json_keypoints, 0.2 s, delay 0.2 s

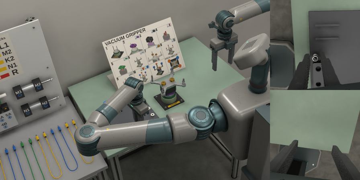R 446 -100 179, 0 0 -100, 9 -100 0, 84. L 383 391 38, 0 0 -100, 97 23 0, 25. Base. Camera -773 725 1355, 71 -21 -67, -37 -92 -11
{"right": {"points": [445.8, -100.3, 298.7, 441.2, -48.4, 178.7, 450.1, -151.9, 178.6]}, "left": {"points": [383.1, 390.4, 158.2, 404.7, 395.6, 38.2, 361.2, 385.5, 38.2]}, "base": [0.0, 0.0, 0.000]}

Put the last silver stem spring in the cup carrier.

{"right": {"points": [445.7, -100.3, 298.2, 441.0, -48.4, 178.2, 449.9, -151.9, 178.1]}, "left": {"points": [383.4, 390.8, 150.5, 405.1, 395.9, 30.5, 361.6, 385.9, 30.6]}, "base": [0.0, -0.1, 0.000]}
